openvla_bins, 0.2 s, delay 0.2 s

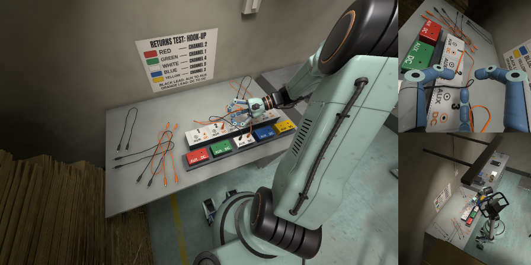R 147 -77 629, -87 29 40, -10 -89 44, 41, tips 0 -28 132, 25 14 133, -25 14 133. Base. Camera 1503, 0 -53 -85

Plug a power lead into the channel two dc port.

134 110 120 139 144 110 73 128 128 128 128 128 128 128 128 128 128 128 128
